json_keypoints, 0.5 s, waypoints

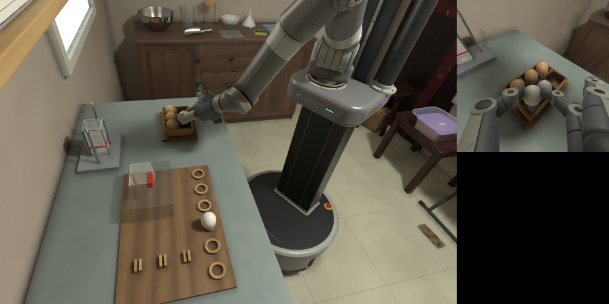R 453 -313 99, 18 -80 -57, -97 -24 2, 28, tips 0 -27 176, 30 106 172, 0 24 178, -30 95 177. Base. Camera 940 376 676, -54 -50 -67, -73 68 7
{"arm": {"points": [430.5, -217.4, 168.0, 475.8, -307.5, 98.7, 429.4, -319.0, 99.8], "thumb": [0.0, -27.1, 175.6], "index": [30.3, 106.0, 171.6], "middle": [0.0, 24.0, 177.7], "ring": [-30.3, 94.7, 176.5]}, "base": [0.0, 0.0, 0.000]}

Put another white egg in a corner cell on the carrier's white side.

{"arm": {"points": [432.2, -215.6, 142.3, 470.3, -307.4, 73.2, 438.3, -315.3, 73.9], "thumb": [0.0, -16.8, 172.6], "index": [30.3, 108.0, 170.6], "middle": [0.0, 9.0, 172.7], "ring": [-30.3, 94.3, 176.7]}}
